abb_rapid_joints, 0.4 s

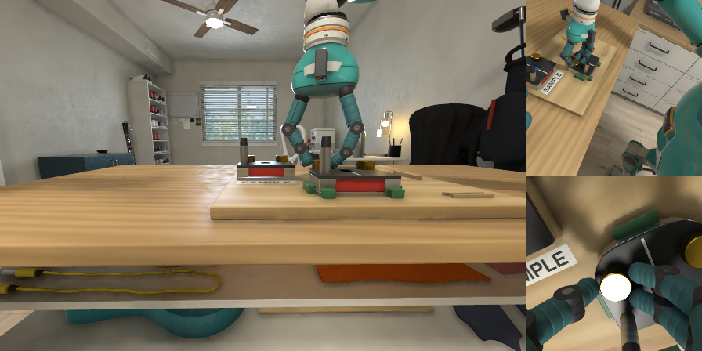R joints 131 44 -81 93 -75 89 -3, 502 -6 62, 0 0 -100, -17 -98 0, 23, tips 0 -20 145, 12 19 146, -12 19 146. L joints 33 83 67 120 -38 90 -79, 299 268 323, 29 -84 -46, -86 -44 27, 126, tips 0 75 145, 12 -74 147, -12 -74 147. Torso joints 327. Base. Camera 179 18 86, 97 19 -17, 19 -98 0
T_ROB_R: MoveAbsJ [131.4,44.4,-80.9,92.8,-75.4,89.3,-3.1], vmax, fine, tool0;
T_ROB_R: g_MoveTo 22.6;
T_ROB_R: Set_thumb [0.0,-20.4,145.4];
T_ROB_R: Set_index [11.5,19.2,146.2];
T_ROB_R: Set_middle [-11.5,19.4,146.4];
T_ROB_L: MoveAbsJ [33.1,82.7,67.4,120.0,-37.7,89.6,-79.0], vmax, fine, tool0;
T_ROB_L: g_MoveTo 126.1;
T_ROB_L: Set_thumb [0.0,75.1,145.4];
T_ROB_L: Set_index [11.5,-74.1,146.5];
T_ROB_L: Set_middle [-11.5,-74.1,146.5];
Set_torso [327.2];
Set_base [0.0,0.0,0.0];

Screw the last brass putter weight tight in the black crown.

T_ROB_R: MoveAbsJ [128.6,43.8,-77.0,93.0,-77.9,92.0,-53.9], vmax, fine, tool0;
T_ROB_R: g_MoveTo 18.5;
T_ROB_R: Set_thumb [0.0,-18.0,145.4];
T_ROB_R: Set_index [11.5,16.9,146.4];
T_ROB_R: Set_middle [-11.5,16.6,146.5];
T_ROB_L: MoveAbsJ [33.0,82.6,67.3,120.2,-37.8,89.6,-79.1], vmax, fine, tool0;
Set_torso [328.2];
